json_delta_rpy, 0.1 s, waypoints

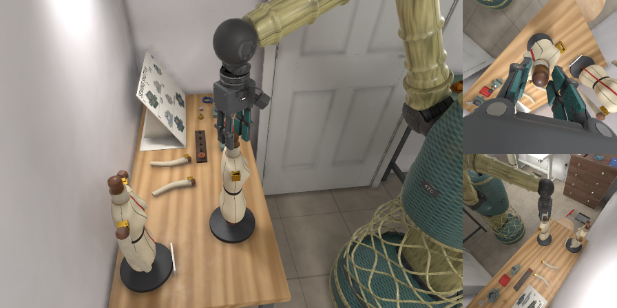R 791 -130 1153, 0 -1 -100, 92 40 0, 38. Base. Camera 953 426 1614, -20 -71 -67, -96 27 0

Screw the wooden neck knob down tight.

{"arm": {"position": {"x": 0.3, "y": 0.0, "z": -0.8}, "rotation": {"roll": 0.2, "pitch": 0.5, "yaw": 26.5}}, "base": {"forward": -0.2, "left": 0.0, "turn_left": 0.0}}
